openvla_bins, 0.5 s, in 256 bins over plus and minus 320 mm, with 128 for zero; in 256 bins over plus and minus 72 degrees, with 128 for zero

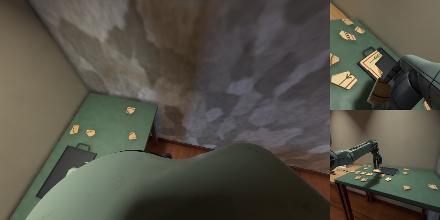R -410 374 742, 5 54 84, -99 -5 9, 41, tips 20 14 149, 19 94 150, 8 55 76, -13 52 68. Base. Camera 945, 0 -53 -85

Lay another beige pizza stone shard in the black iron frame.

108 130 132 127 159 172 58 128 128 128 128 128 128 128 128 128 128 128 128 128 128 128
